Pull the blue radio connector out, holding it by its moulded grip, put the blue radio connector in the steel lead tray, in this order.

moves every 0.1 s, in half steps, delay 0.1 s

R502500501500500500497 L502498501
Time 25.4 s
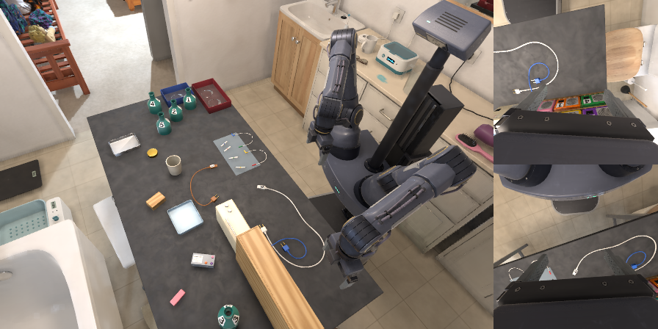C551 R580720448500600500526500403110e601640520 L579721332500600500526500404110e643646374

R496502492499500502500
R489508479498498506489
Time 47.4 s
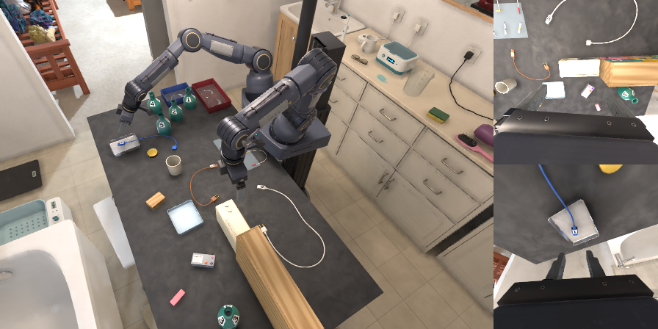C551 R365744500450587494512500401040e449660550 L499694389500600500539500408110e558618438

hold
hold
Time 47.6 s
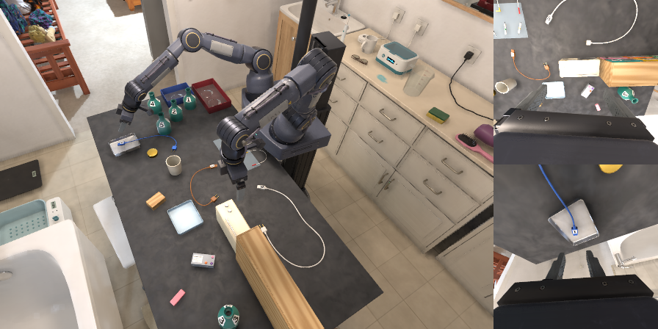C551 R365744500450587494512500401040e449660550 L499694389500600500539500408110e558618438

hold
hold
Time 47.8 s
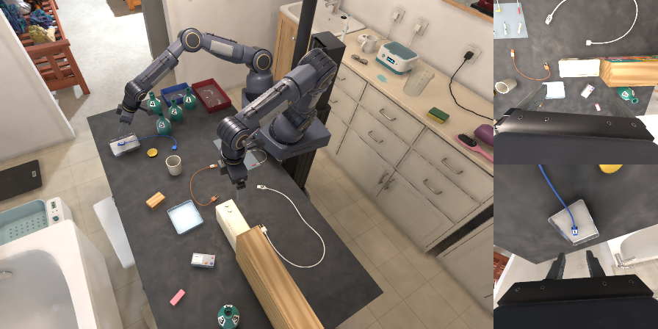C551 R365744500450587494512500401040e449660550 L499694389500600500539500408110e558618438

done
